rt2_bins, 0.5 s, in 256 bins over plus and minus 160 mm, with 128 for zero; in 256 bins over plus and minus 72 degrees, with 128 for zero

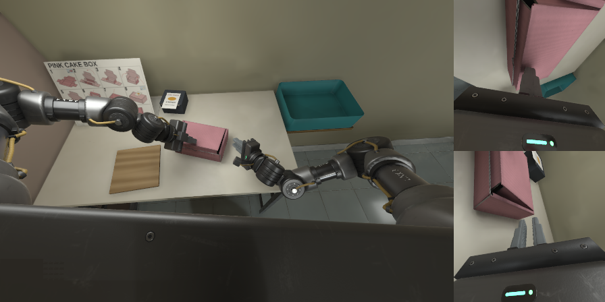R 488 -18 112, 76 54 -36, 44 -3 90, 14. L 486 163 116, 33 -47 -82, 88 -16 45, 0. Base. Head 3 60. Camera 116 0 687, 50 3 -87, 5 -100 0

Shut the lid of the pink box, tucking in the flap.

0 128 128 128 128 128 128 217 126 130 113 128 128 128 254 128 128 128 128 128
